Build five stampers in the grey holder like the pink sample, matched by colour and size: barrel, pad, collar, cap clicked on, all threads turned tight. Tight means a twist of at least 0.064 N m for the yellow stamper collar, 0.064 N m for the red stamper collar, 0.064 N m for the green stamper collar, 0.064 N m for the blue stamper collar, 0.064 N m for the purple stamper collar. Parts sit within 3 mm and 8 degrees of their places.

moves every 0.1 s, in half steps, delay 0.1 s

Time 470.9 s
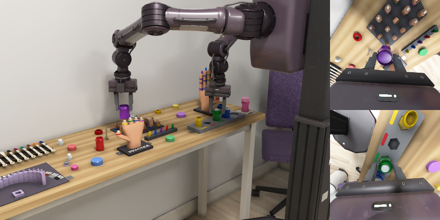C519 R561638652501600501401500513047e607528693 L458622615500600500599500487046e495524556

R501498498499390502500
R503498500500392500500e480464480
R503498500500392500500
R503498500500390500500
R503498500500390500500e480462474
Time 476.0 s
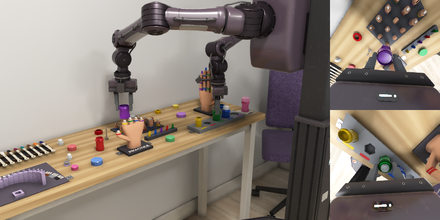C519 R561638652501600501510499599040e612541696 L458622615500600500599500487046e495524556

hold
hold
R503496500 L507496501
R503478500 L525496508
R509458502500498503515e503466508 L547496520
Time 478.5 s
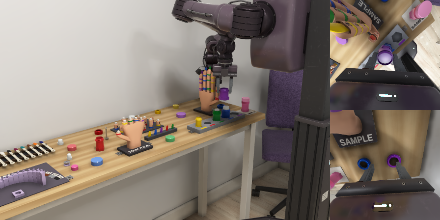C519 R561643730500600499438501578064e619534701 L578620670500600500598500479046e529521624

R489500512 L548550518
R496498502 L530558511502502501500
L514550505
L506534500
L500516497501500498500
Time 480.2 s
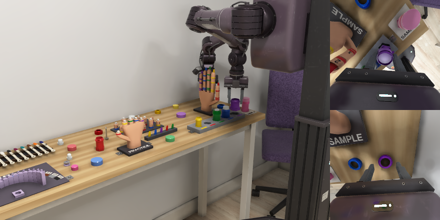C519 R560644732501600500437500578064e616536699 L586634673500600500598500478046e537531629

R498528496e483540483 L497522497500498500500
R497526497e489540482 L498516499
R503520497500500503500e492530491 L501514498
R501510496 L501514496
R503502497 L500514497
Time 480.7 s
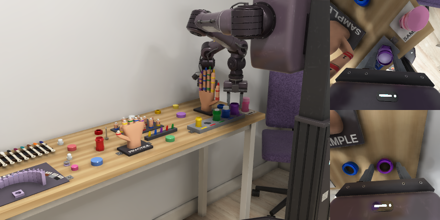C519 R559651732500600500437500578064e615543697 L586640673500600500598500479046e539534629

L500514497
hold
L500500497
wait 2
L500500497499500502510
hold
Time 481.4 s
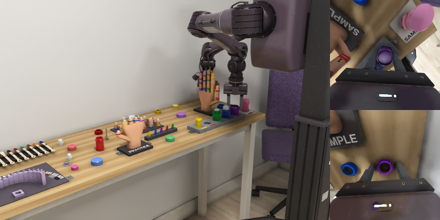C519 R559651732499600500437500578064e615543697 L586642673500600500598500479046e539536629

hold
hold
hold
hold
L500486497
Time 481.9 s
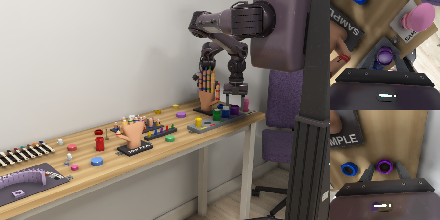C519 R559651732499600500437500578064e615543697 L585643673500600499598500479056e540536630

L500464497503500500500
L492448491503498500490
L480442477
L462450459501496498500
L444466440504492498500
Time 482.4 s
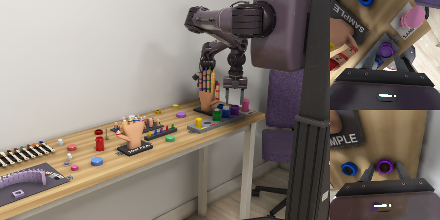C519 R559651732499600500437500578064e615543697 L581630669500600501598500481046e530529625

L433482434504492498500
L429492438503492500500
L420498451504492501500e435488435
L406500465506490500500e436484425
L392498477506488500500e443484423
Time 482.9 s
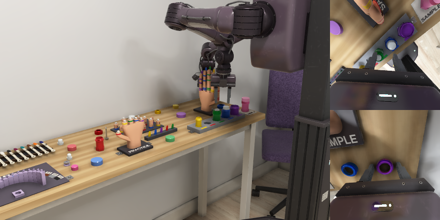C519 R559651732499600500437500578064e615543697 L559628654500600506599500489046e510525607

L384498489506488500500e449488421
L381500499508488499500e461490429
L380500506508486499500
L382496513507486501500
L381498515507486501500
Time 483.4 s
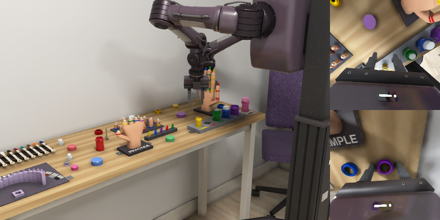C519 R559651731499600500437500578064e615543697 L530628654500599512600500501046e499522587

L382498519507486501500
L381500518507486501500e495502482
L382498519509488502500e496502489
L382496519509488502500e498506499
L384498518507488501500
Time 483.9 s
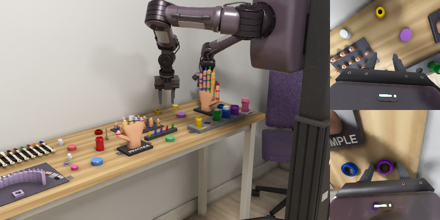C519 R559651732499600500437500578064e615543697 L496628660497598519599500513046e497523581

L384500518506488502500
L393508516506490502500
L410518514506492502500
L431532509503494503500
L454546507503496503500
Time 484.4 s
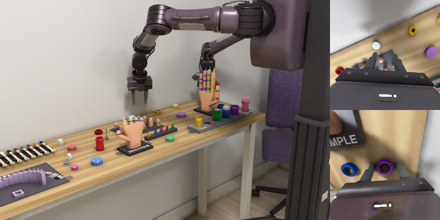C519 R559651731499600500437500578064e615543697 L467631664495597524597500523046e499530587

L475548504502496501500
L490538502502496501500
L500522500
hold
hold
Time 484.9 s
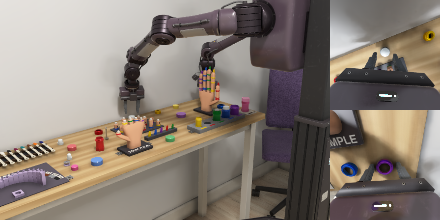C519 R559651732499600500437500578064e615543697 L461642665493597525597500525046e502537592

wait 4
L504498498
hold
L505498497
hold
hold
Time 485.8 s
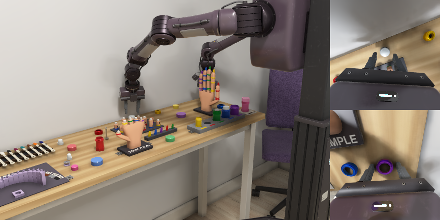C519 R559651731499600500437500578064e615543697 L461642665493597525597500525046e502537591

L500508503
L499520507
L502526507
L500522506
L502516501
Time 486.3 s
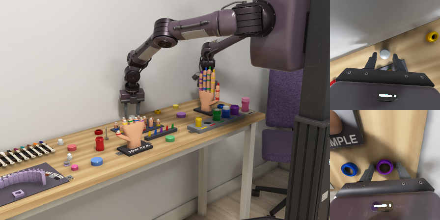C519 R559651732499600500437500578064e615543697 L461647667493597525597500525046e505542596

L503506500502500501481
L504502498
hold
hold
hold
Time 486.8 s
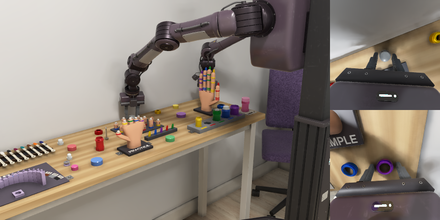C519 R559651731499600500437500578064e615543697 L461648667493597525597500525030e505543596

hold
L504492498
L504474498
L505450497e487464494
L515432495
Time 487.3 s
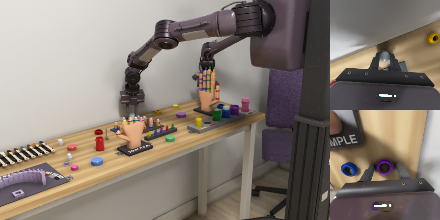C519 R559651731500600500437500578064e615543697 L461641668493596525597501525029e503538594

L528422492
L546430493
L566446494
L589466493
L607480493e496482483
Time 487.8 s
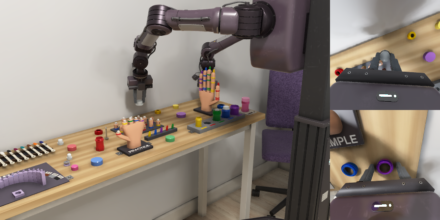C519 R559651731500600500437500578064e615543697 L479627666493596525597501525029e498526583

L621488492e498486490
L626492490e500498500
L627492492e502502507
L627492492500500497500e505498518
L627494492e509502532
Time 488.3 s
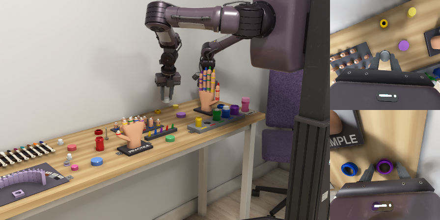C519 R559651731500600500437500578064e615543697 L513625664493596525597500525029e498524582

L626494490e513504540
L627494492e517506550
L627492494e524508561
L626492496e530512566
L626494499e539512577
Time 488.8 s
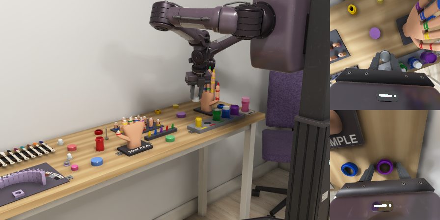C519 R559651732499600500437500578064e615543697 L548623663493597525597500525029e503525596

L625496506e552512583
L623494517e563512589
L617498528e572516585
L604502536e576516574
L584516534
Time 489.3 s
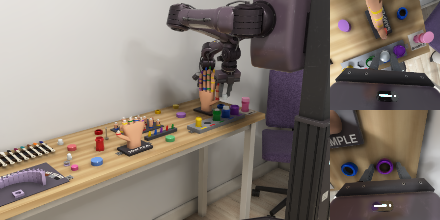C519 R559651732499600500437500578064e615543697 L579623670493597525597500525029e521528619

L564528527
L535532515
L512528505
L503516500
hold
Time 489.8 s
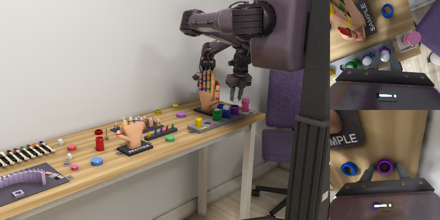C519 R559651732499600500437500578064e615543697 L586630673494597525597500525029e530534625

hold
hold
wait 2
L495500496
hold
hold
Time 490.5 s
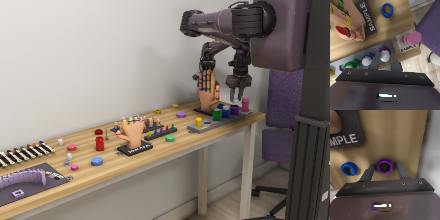C519 R559651732499600500437500578064e615543697 L585631673494597525597500525029e530534625

hold
L501508498
L501518498
L500520497
L500514497
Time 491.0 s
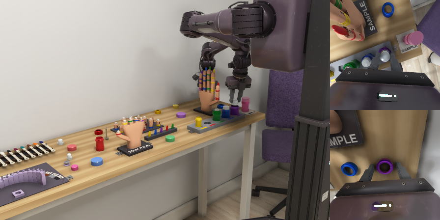C519 R559651732499600500437500578064e615543697 L586633674494597525597500525029e530536625

L500510497
L500508497
L500504497
hold
hold
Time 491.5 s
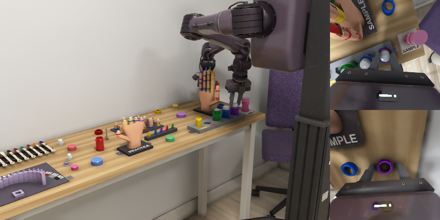C519 R559651732499600500437500578064e615543697 L585636674494597525597500525029e531538625

R503498497500500500480 L500498497500500500510
hold
hold
R501496496
hold
hold
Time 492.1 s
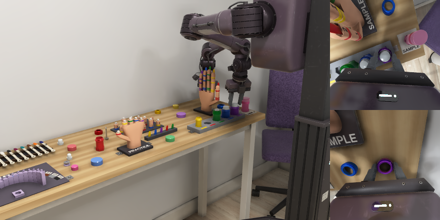C519 R559651732499600500437500578048e615543697 L585636674494597525597500525039e531538625

R504490493501498498500 L498490496500506500500
R506474490501496498495 L497472495500516500500e484476494
R518462476500492500500 L476462487500528500512e463458481
R536458449500482500500 L447464472500544500500
R552458429500472500500 L419476459497548500500
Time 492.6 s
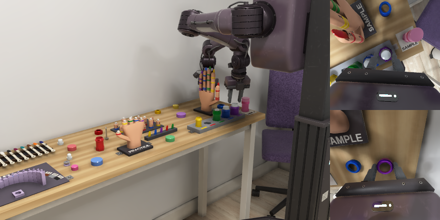C519 R563645726500600500431500573048e624536703 L580629671499597526600500504039e522530620

R561456412498462499500 L398488450496540499500
R566458404498454499500e564454521 L387496446496518499500e426474411
R566460404498450499500e556454515 L383498445496490502500e441476416
R566462404498450499500e549464508 L385498447494470500500e451488420
R561464400498450499500e539472505 L385500447494462500500e456494414
